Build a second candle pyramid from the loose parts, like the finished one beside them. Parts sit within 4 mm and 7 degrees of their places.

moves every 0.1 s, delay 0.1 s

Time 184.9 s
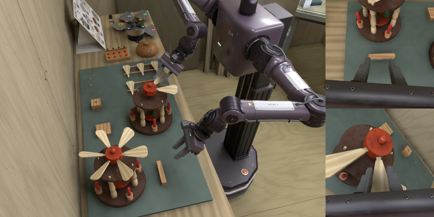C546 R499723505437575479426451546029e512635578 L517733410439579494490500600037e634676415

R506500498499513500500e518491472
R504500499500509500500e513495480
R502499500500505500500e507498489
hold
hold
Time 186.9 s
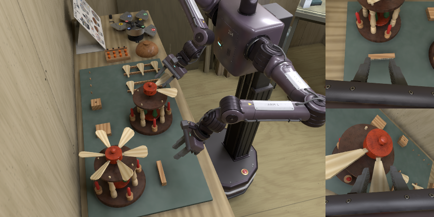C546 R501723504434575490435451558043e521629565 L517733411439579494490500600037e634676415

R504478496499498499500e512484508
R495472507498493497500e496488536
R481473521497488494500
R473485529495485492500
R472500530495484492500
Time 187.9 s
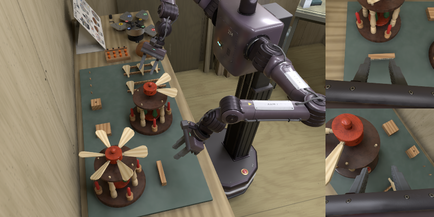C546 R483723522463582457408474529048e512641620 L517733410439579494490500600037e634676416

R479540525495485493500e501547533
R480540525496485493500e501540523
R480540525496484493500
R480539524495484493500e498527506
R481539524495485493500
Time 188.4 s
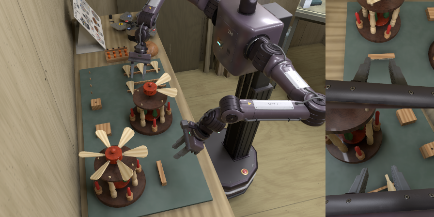C546 R471745535490581443401489502048e513662637 L517733411439579494490500600037e634676415

R482537523496486494500
R483534521496487494500e487518484
R487527518497489495500e488517484
R492519513498492497500
R496509507499496499500
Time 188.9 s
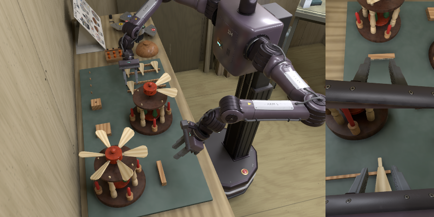C546 R462764546513577437402499479048e509673632 L517733411439579494490500600037e634676415

hold
hold
hold
hold
hold
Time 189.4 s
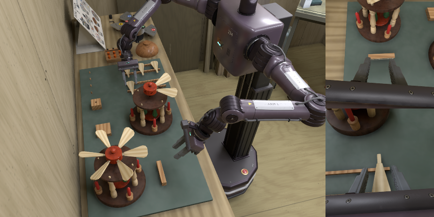C546 R461765547515576437403500477048e508674631 L517732411439579494490500600037e634676416

R500499500
R500499499
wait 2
R501500501
hold
R501504502
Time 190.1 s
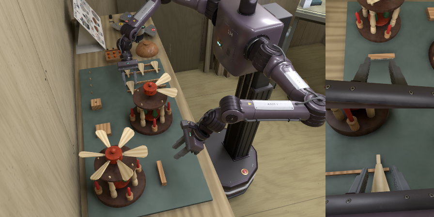C546 R461765546515576437403500477048e508674630 L517733411439579494490500600037e634676416

R502511502500500499500
R503516502
R502516502
R501511501
R501505501
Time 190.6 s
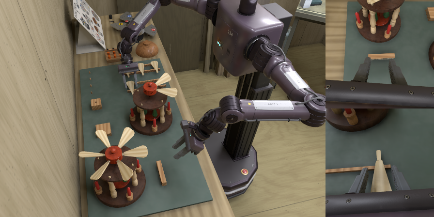C546 R461771547516576437403501477048e507677629 L517733411439579494490500600037e634676416

hold
hold
R501499501500500500460
R501499500500500500460
R501499500500500500460
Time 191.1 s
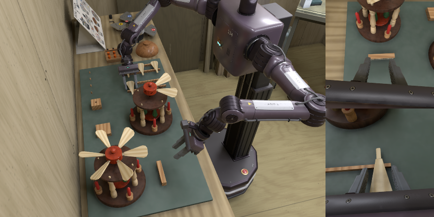C546 R461773547516576437403501477048e507677628 L517733411439579494490500600037e634676416

R501499501500500500460
R501499501500500500468
hold
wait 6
R502499501
hold
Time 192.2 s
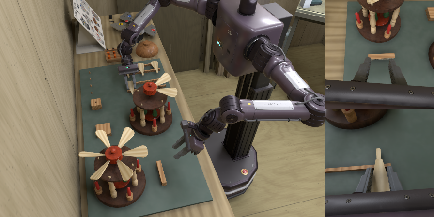C546 R461773547516576437403501477030e507677628 L517733411439579494490500600037e634676416

hold
hold
R502488500500500501500
R503475498500500503500
R507463492500499507500
R512457485500498511500
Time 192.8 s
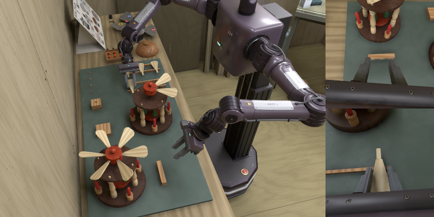C546 R462768546514577437403499477030e508675631 L517733411439579494490500600037e634676416

R514453481500498513500
R515452480500498513500
R516453479500498514500
R517455478500498514500e506484504
R519457475500498514500e503483500
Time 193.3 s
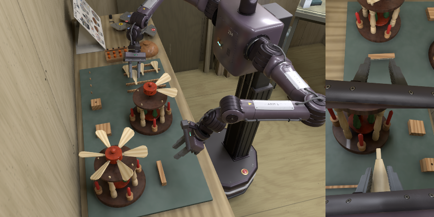C546 R469743536497578438407476474030e514667639 L517733411439579494490500600037e634676416

R522462473500498514500e499485493
R525469469500498514500
R525477468500498513500
R521484474500498510500
R515489482500498507500
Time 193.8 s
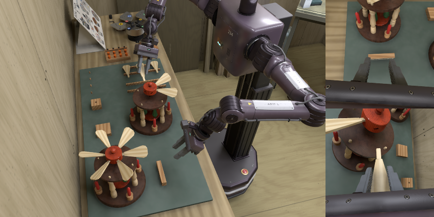C546 R481724520479575438417452470030e514658635 L517733411439579494490500600037e634676415

R508494491
hold
hold
hold
hold
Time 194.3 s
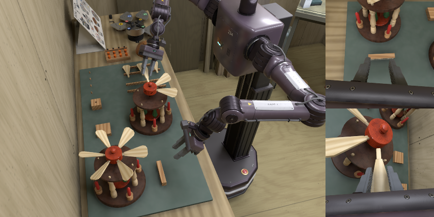C546 R485721515475574437421447469030e512656632 L517733411439579494490500600037e634676415

hold
R501500499499500501500
R500500497
R501500496
R501500496
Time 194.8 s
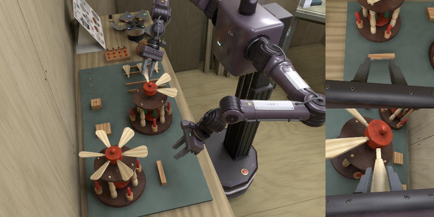C546 R485722514475573437421447469030e511656631 L517733411439579494490500600037e634676415

R502500497
R502500498
hold
hold
hold
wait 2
